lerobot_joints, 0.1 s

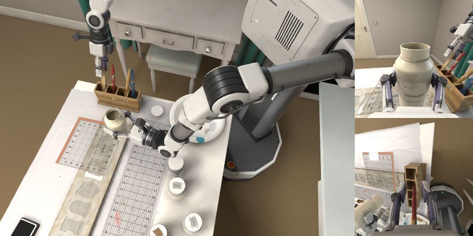R joints 119 18 91 23 -15 6, 629 -335 159, 26 19 -95, -66 -68 -31, 36. L joints 91 -19 71 142 -74 13, 687 -93 181, 57 -82 0, -82 -57 0, 66. Torso joints 737. Camera 717 348 961, -26 -38 -89, -85 52 3
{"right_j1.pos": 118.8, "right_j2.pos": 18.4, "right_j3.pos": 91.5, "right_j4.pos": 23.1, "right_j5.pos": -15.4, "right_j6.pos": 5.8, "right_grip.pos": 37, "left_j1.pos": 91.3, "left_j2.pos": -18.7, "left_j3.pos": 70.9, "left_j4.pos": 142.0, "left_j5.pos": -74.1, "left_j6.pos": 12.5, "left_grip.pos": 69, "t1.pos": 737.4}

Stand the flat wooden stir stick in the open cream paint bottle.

{"right_j1.pos": 118.7, "right_j2.pos": 18.4, "right_j3.pos": 91.4, "right_j4.pos": 23.0, "right_j5.pos": -15.6, "right_j6.pos": 5.9, "right_grip.pos": 0, "left_j1.pos": 91.5, "left_j2.pos": -18.7, "left_j3.pos": 71.1, "left_j4.pos": 142.1, "left_j5.pos": -74.1, "left_j6.pos": 12.5, "left_grip.pos": 58, "t1.pos": 737.5}
